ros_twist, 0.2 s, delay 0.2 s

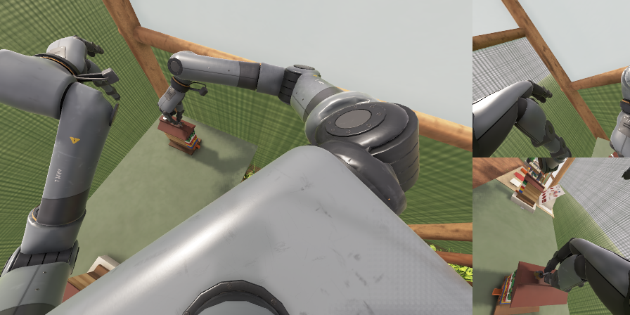R 579 -64 202, 5 8 -100, -8 99 7, 0, tips 17 41 123, 24 54 124, 6 45 64, -14 42 56. L 598 39 447, 47 -17 -87, -86 13 -49, 96, tips 17 13 122, 29 -106 123, 6 -107 125, -18 -107 121. Base. Camera 100 -34 727, 35 -24 -91, -57 -83 0

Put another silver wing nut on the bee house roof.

right_twist: {linear: {x: 0.001, y: 0.002, z: 0.024}, angular: {x: 0.00, y: 0.00, z: 0.00}}
right_gripper: {position: 0.000}
right_thumb: {thumb_x: 0.000, thumb_y: 0.000, thumb_z: 0.000}
right_index: {index_x: 0.000, index_y: 0.000, index_z: 0.000}
right_middle: {middle_x: 0.000, middle_y: 0.000, middle_z: 0.000}
right_ring: {ring_x: 0.000, ring_y: 0.000, ring_z: 0.000}
left_twist: {linear: {x: 0.000, y: 0.000, z: 0.000}, angular: {x: 0.00, y: 0.00, z: 0.00}}
left_gripper: {position: 0.096}
left_thumb: {thumb_x: 0.000, thumb_y: 0.000, thumb_z: 0.000}
left_index: {index_x: 0.000, index_y: 0.000, index_z: 0.000}
left_middle: {middle_x: 0.000, middle_y: 0.000, middle_z: 0.000}
left_ring: {ring_x: 0.000, ring_y: 0.000, ring_z: 0.000}
cmd_vel: {linear: {x: 0.000, y: 0.000}, angular: {z: 0.00}}
